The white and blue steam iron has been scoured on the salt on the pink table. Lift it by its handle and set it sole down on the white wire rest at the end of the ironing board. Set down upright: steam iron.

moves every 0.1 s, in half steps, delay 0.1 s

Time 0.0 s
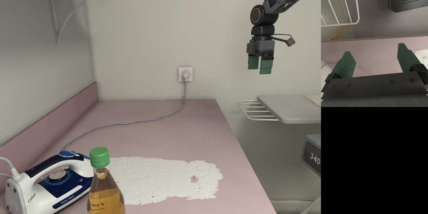C519 R593544475500600500504500400094e616459401

hold
R493500497
R483500490
R465502480499498502500
R446504469
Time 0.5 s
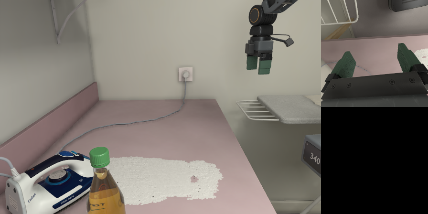C519 R590544474500600500505500400094e616459401

R425506458499494506500
R410506451499490513500
R403506446497486516500
R398506444496484520500
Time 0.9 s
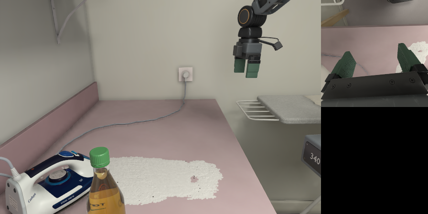C519 R574545465494600499510499401094e612458398

R396506443495482522500
R396506443495482522500
R396506443497482523500
R394506442497482523500
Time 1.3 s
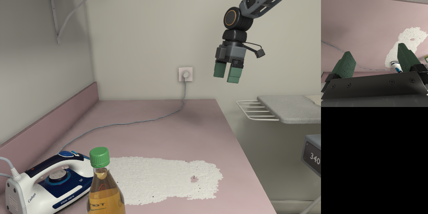C519 R553546453480598494522499403094e608458396

R394506442497482523500
R395506445495482522500
R396506443495482522500
R396506443497482523500
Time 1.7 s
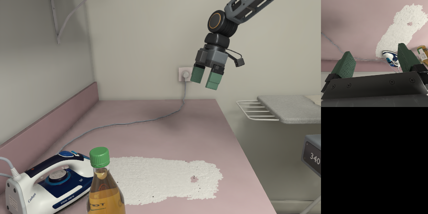C519 R531548441467594488535500406094e602460395

R398504444497482523500
R396504443497482523500
R396506443495482522500
R396504443495482522500
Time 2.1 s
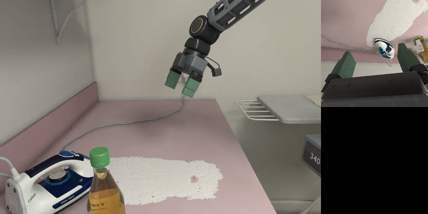C519 R510549429455587481546504411094e593463395

R396504443497482523500
R397504441497482523500
R397506441497482523500
R398508444497482523500
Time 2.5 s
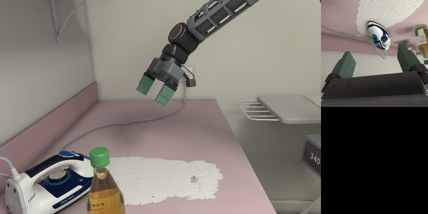C519 R489550417446579472556509418094e583469395

R398514444497482523500
R400520445496484520500
R403528446496488518500
R408536446498490514500
